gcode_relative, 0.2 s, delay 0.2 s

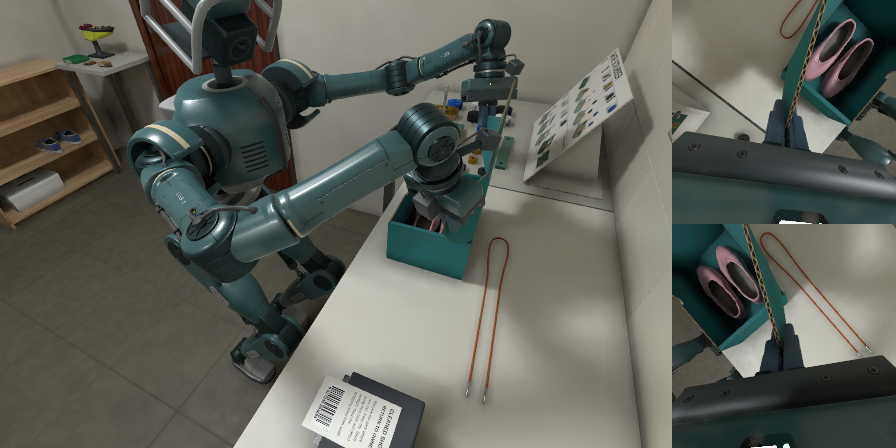R 580 -112 189, 20 38 -90, 89 -45 1, 2. L 574 245 189, 20 -36 -91, -88 -47 -1, 2. Base. Camera 633 -601 582, -38 67 -64, 89 46 -4

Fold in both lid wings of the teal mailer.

T1 G91 G1 X-10.7 Y6.8 Z-2.0 A0.3 B-1.5 C-7.5 S3.2
T2 G91 G1 X-10.0 Y-6.5 Z-1.3 A-0.5 B-1.6 C7.4 S3.2
